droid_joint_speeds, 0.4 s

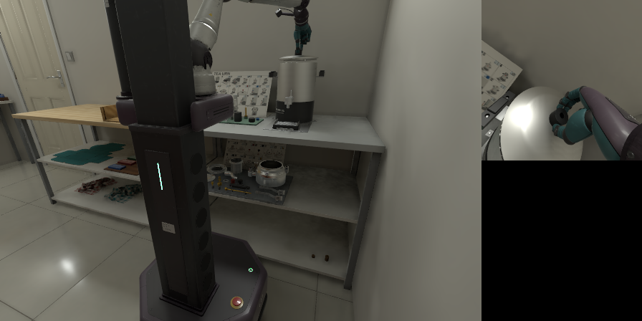R joints 1 43 -51 61 69 57 -55, 701 -228 1138, 17 0 -99, 99 0 17, 27, tips 15 26 124, 23 69 125, 6 68 125, -10 43 56, -22 42 51. Torso joints 664. Base. Camera -598 -419 1044, 86 35 -37, 37 -93 -2

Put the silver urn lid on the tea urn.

[0.00, 0.03, 0.01, 0.00, -0.01, -0.01, 0.00, 0.87, 0.003, 0.000, 0.000, 0.000, 0.000, 0.000, 0.000, 0.000, 0.000, 0.000, 0.000, 0.000, 0.000, 0.000, 0.000, 0.000, 0.000, 0.000, 0.000]
